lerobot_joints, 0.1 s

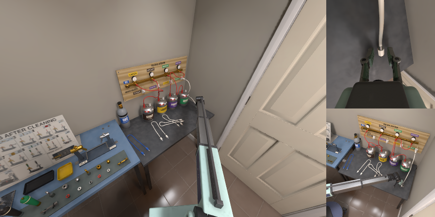R joints 17 83 252 252 -12 -61 -27, 1034 -339 27, 30 -28 -91, 19 -92 35, 36. Torso joints 603. Head -4 38. Camera 41 165 865, 78 -5 -62, -6 -100 0
{"j1.pos": 16.7, "j2.pos": 82.9, "j3.pos": 251.7, "j4.pos": 252.0, "j5.pos": -12.1, "j6.pos": -61.5, "j7.pos": -27.2, "grip.pos": 37, "t1.pos": 603.0, "pan.pos": -3.6, "tilt.pos": 38.2}

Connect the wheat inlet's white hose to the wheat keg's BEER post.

{"j1.pos": 16.7, "j2.pos": 82.9, "j3.pos": 251.7, "j4.pos": 252.0, "j5.pos": -12.0, "j6.pos": -61.5, "j7.pos": -27.2, "grip.pos": 0, "t1.pos": 603.0, "pan.pos": -3.8, "tilt.pos": 38.3}
